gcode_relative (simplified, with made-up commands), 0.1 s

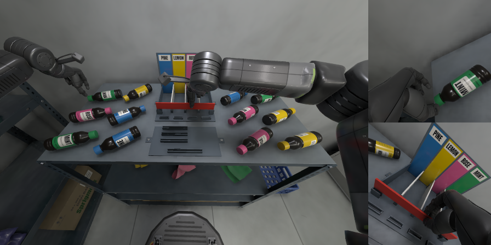R 542 -15 964, 6 1 -100, 100 6 6, 0, tips 15 39 125, 24 54 125, 7 53 126, -10 43 56, -22 42 51. L 624 474 968, 3 1 -100, -95 -31 -4, 24, tips 15 -20 124, 15 -74 125, 6 -43 74, -10 -41 66, -21 -39 60. Base. Head 2 40. Camera 144 5 1289, 67 2 -74, 3 -100 0

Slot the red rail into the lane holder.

T1 G91 G1 X0.5 Y-0.3 Z-1.2
T2 G91 G1 X0.0 Y0.0 Z0.0 A0.0 B0.0 C0.0 S24.0
